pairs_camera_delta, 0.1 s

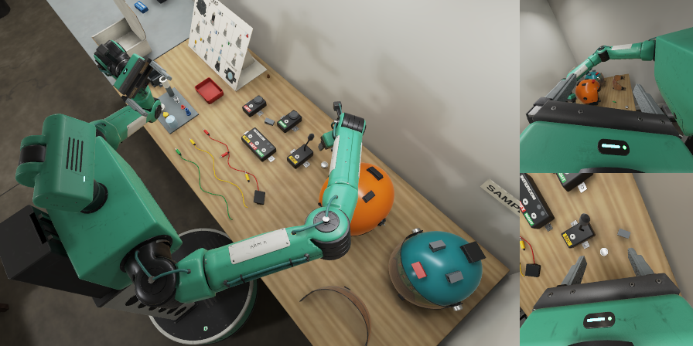R 260 -107 1201, -4 15 99, 93 -35 9, 80. L -289 -216 917, 72 61 -33, -60 79 17, 110. Base. Camera 1205, -12 -45 -89

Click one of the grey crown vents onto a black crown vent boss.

R: position x=+19 y=-9 z=+53 rotation rx=+0.9 ry=+7.7 rz=+12.3 | L: position x=+0 y=+0 z=+0 rotation rx=+0.0 ry=+0.1 rz=+0.0 | base forward=+0 left=+0 turn_left=+0.0
